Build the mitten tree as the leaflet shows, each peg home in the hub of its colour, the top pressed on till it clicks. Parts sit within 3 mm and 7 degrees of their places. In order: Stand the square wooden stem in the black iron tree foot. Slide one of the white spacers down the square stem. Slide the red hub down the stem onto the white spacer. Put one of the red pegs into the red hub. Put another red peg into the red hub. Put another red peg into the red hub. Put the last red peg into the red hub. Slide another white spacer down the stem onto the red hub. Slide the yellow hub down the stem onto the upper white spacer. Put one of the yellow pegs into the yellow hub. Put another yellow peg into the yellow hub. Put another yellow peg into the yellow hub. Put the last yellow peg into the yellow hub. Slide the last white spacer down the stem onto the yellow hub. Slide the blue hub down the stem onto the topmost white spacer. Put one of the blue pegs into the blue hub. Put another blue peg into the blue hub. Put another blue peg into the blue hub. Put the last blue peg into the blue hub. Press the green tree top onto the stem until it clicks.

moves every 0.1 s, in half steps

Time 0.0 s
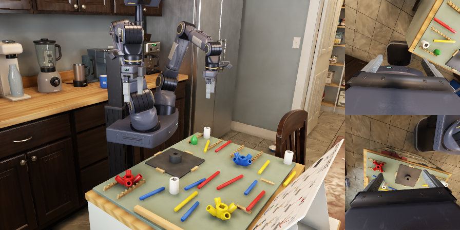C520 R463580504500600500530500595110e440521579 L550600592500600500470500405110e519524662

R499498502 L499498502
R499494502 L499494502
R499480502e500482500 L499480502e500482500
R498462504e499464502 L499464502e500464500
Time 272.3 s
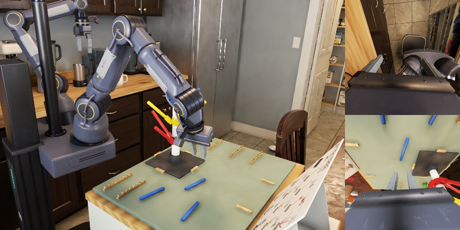C520 R523618455523590538414501552026e465517475 L384551617500600500567500425110e313516592

R471564487514536491500
R476560490512534490500
R480554491510530489500
R485542494506524492500
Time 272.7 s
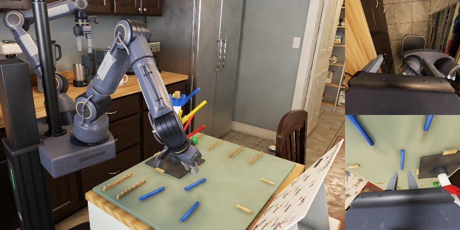C520 R519629453537585538428500570026e467520471 L384551617500600500567500425110e313516592

R491530495505516496500
R496516498502508496500
R498506499501504498500
hold
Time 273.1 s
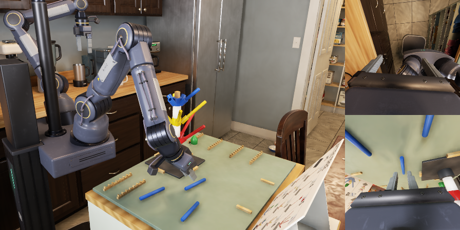C520 R518635452544582536436500577026e469522469 L384551617500600500567500425110e313516592

hold
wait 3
R499502502
R499508502
R498516504
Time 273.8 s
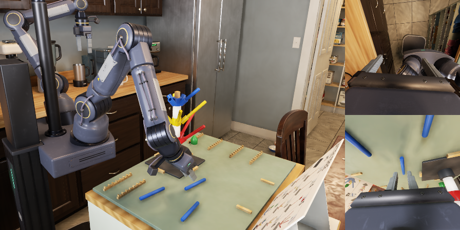C520 R518636452544582536436500577026e469523468 L384551617500600500567500425110e313516592

R496522503
R497530501500498500500
R499532502
R499530502
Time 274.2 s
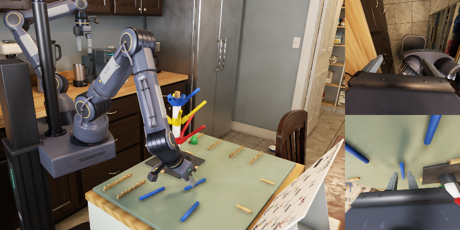C520 R517642453544582537435500576026e472527466 L384551617500600500567500425110e313516592

R497522501
R498514499
R500506500
hold
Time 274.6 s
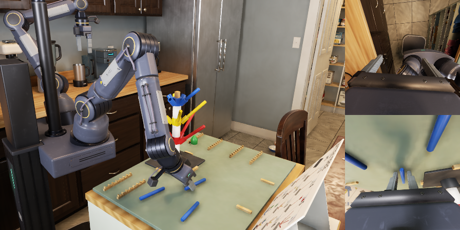C520 R517646453544582537435500576026e474529465 L384551617500600500567500425110e313516592

hold
R497500501500500500475
hold
hold
hold
